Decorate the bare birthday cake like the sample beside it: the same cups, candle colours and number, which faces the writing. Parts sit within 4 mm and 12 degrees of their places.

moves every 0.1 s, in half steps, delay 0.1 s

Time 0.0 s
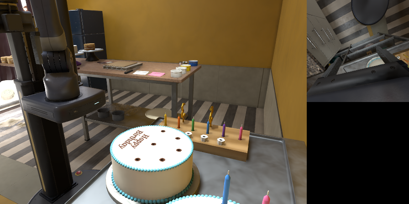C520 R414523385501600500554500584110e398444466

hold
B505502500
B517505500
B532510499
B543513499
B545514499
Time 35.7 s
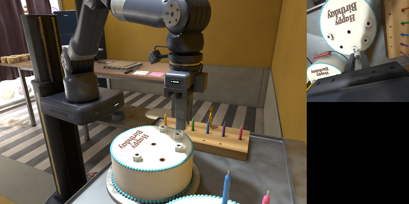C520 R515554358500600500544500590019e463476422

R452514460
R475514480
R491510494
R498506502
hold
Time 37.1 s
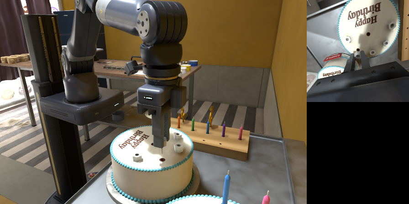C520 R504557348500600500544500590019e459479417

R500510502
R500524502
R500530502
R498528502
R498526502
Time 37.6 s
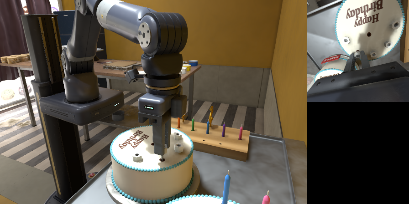C520 R505563348500600500544500590019e460480416

R498522502
R500512502
hold
hold
R498498502500500500510
R498498502500500500508
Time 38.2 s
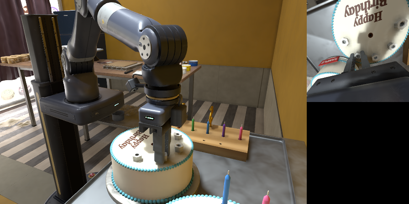C520 R505567348500600500544500590019e460482415

hold
hold
R498496502500498500505
R500480502500496500500
R499462506500492498500
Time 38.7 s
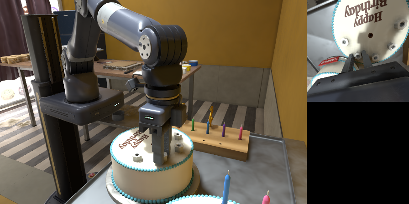C520 R505567348500600500543500590031e460481415

R500458522500480498500
R502464539500470500500
R504476549500466500500
R503486555500466500497
R501492557500466500500
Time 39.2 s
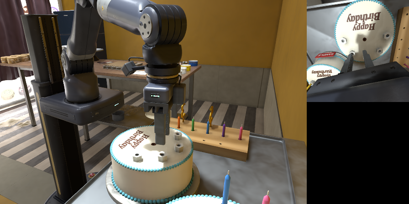C520 R505558356500600500524500597032e459474422

R503496557500464500500
R503500555500466500500
R503502555502466500500
R503502555502466500500
R503502555500466500497
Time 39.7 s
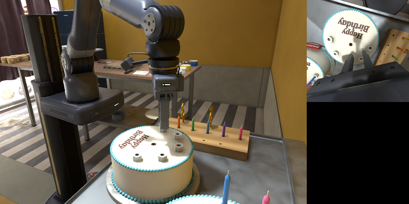C520 R506558371500600500491500600029e457465431

R503504557500466500500
R503506555500466500500
R503508555500466500500
R503508555502466500497
R501508553502468500500
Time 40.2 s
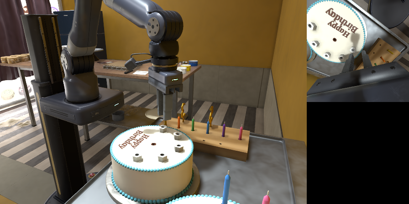C520 R508559386500600500459500591026e456459440

R503510555500466500500
R503510555500466500500
R503510555500466500500
R503512553500466498500
R501512553502466498500
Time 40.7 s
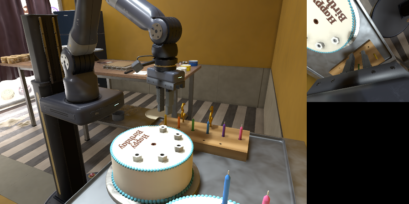C520 R509562401500600499432500573023e456456447

R501512553502466500500
R503514553500468500500
R503516553500472500500
R503518553500476500500
R502518547500486500500
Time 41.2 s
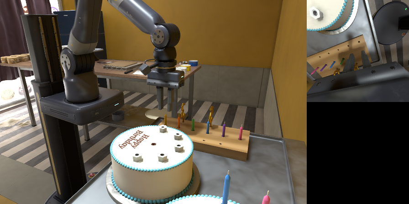C520 R510567416500600500413500549023e456454453

R501516533
R499508516
hold
hold
R498500500
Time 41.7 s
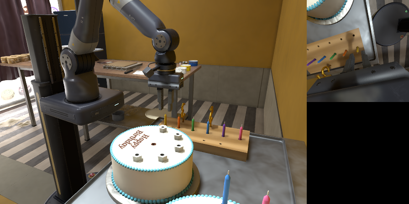C520 R510570424500600500410500544023e457454455

R498502500
R498512500
R500524500
R500534500
R498536500500500500493
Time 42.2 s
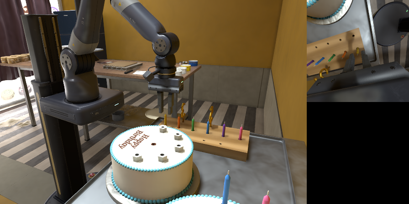C520 R510574424500600500410500544023e459455454

R498528500
R498520500
hold
R498502502
R498500502500498500491
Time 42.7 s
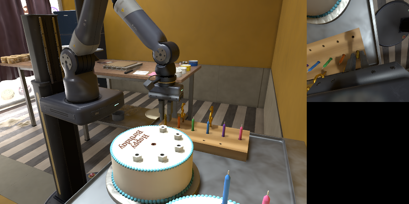C520 R510580424500600500410500544016e463458452

hold
R498498500
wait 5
R498500498
hold
hold
R498480500
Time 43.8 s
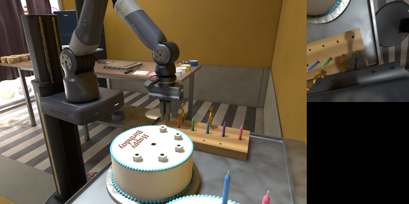C520 R510580424500600500410500543007e463458452

R498460500
R498444500
R497438493
R490432472
R484432449
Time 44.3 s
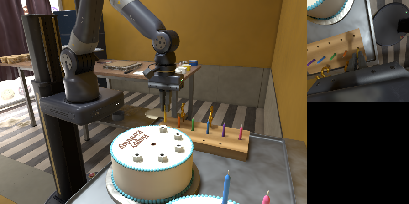C520 R510569423500600500410500543007e457453455

R480442428
R477454417502502500500
R476464413
R477470409
R475476407
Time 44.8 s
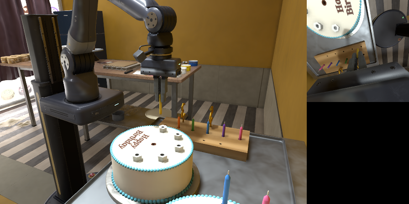C520 R505554404500600501410500544007e450452451

R475480409
R473482406
R473484404
R475488405
R475492407
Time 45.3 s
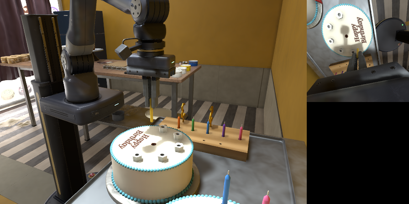C520 R498549377500600501410500543007e450458438

R475494407
R475496409
R480502426
R485508447
R492510474
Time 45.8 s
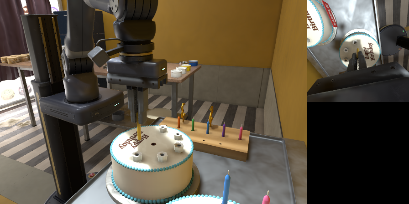C520 R492548352500600501410500543007e451468423

R495510493
R498506502
hold
R500498502
hold
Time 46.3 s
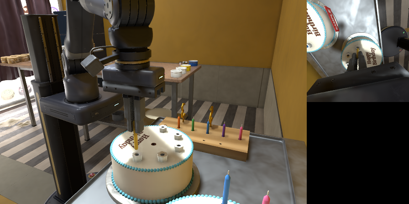C520 R491550349500600500410500543007e451471420

hold
hold
hold
R499498504
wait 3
R498510502
R500522502
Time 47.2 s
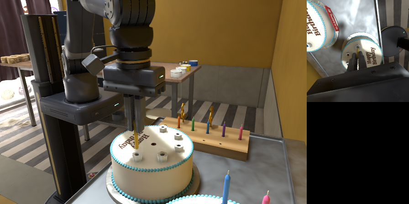C520 R491550349500600500410500543007e451470421

R500526502
R500522502
R498512502
hold
hold
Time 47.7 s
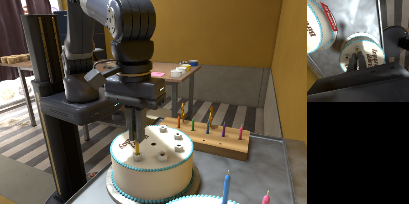C520 R492556349500600500410500543007e452472419

R500498500500500500508
hold
hold
R498498502
R498496502500500500507
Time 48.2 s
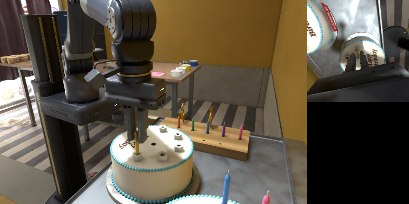C520 R492556349500600500410500543015e452472419

R498478502
R500454502
R500426502
R507414507
R530428527
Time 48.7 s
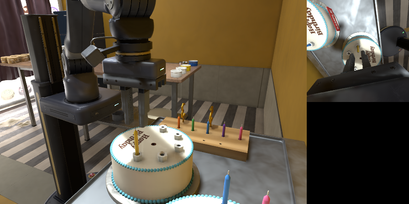C520 R492544349500600500410500543022e451470421

R555458548
R571490560
R573512563
R573524563
R571530560
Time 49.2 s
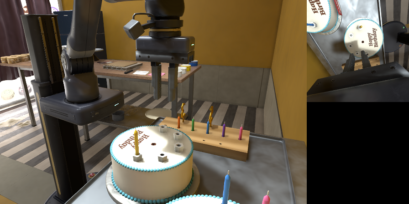C520 R509539363500600500410499543022e456467428

R571536559498502498500
R569538558
R567538558500500500500
R567542558
R566544556
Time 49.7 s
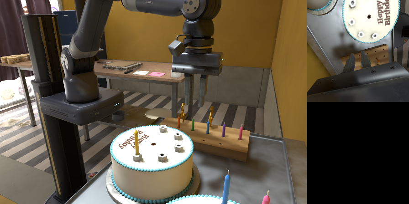C520 R528549380499600500410500544022e466469434

R566546556
R566548556
R564548553
R562548553
R555546548
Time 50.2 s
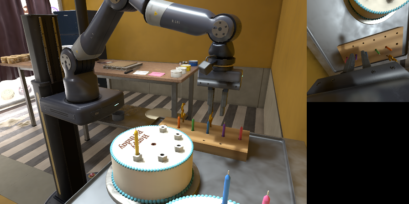C520 R547563395499600500410499544022e479477438

R539536535
R521524520
R509512508
hold
hold
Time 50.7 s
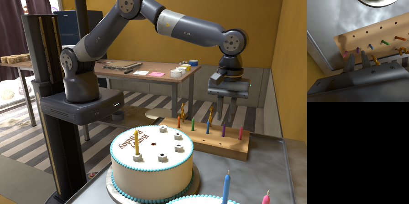C520 R555571402500600500410499544022e486484440

hold
hold
hold
R496498499
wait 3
R498520502
R500542502500500500494
R500546502
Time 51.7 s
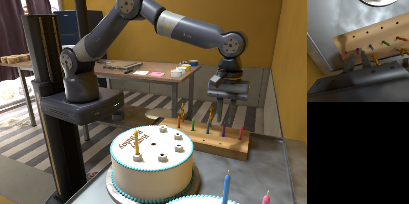C520 R555574402500600500410500544022e486484440

R500532502
R498516502
R498504502
hold
R498498500500500498491
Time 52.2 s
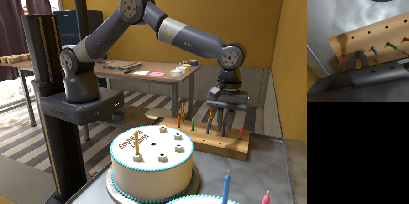C520 R555580402500600500410499544016e488487439

hold
hold
hold
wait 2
R498478502
R498456500
